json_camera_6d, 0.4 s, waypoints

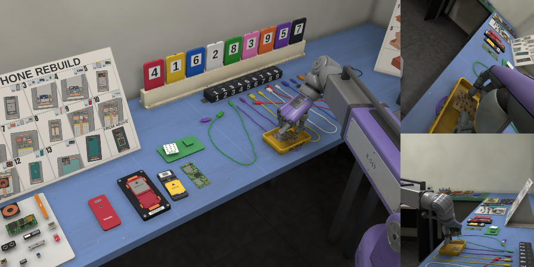R 282 9 1300, -4 77 63, -83 33 -45, 13, tips 17 24 105, 18 70 106, 7 33 77, -8 29 69, -18 30 62. Base. Camera 851, 3 -77 -63
{"arm": {"position": [0.282, 0.009, 1.300], "rotation": [0.554, 0.542, -0.632, -0.832, 0.326, -0.449], "gripper": 0.013, "thumb": [0.017, 0.024, 0.105], "index": [0.018, 0.070, 0.106], "middle": [0.007, 0.033, 0.077], "ring": [-0.008, 0.029, 0.069], "little": [-0.018, 0.030, 0.062]}, "base": [0.000, 0.000, 0.000]}

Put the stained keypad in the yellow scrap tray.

{"arm": {"position": [0.280, 0.029, 1.319], "rotation": [0.559, 0.538, -0.631, -0.829, 0.327, -0.455], "gripper": 0.000, "thumb": [0.017, 0.026, 0.104], "index": [0.018, 0.065, 0.103], "middle": [0.007, 0.033, 0.077], "ring": [-0.008, 0.029, 0.068], "little": [-0.017, 0.031, 0.063]}, "base": [0.000, 0.000, 0.000]}
